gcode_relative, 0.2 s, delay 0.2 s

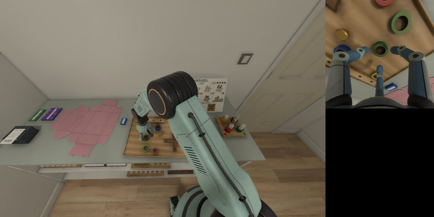R 448 270 64, 0 -1 -100, -3 100 -1, 58, tips 0 -37 146, 32 18 146, -32 19 146. Base. Head -8 48. Camera 47 200 766, 67 -9 -74, -13 -99 0

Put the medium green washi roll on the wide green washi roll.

G91 G1 X0.0 Y0.0 Z0.0 A0.0 B0.0 C0.0 S58.0
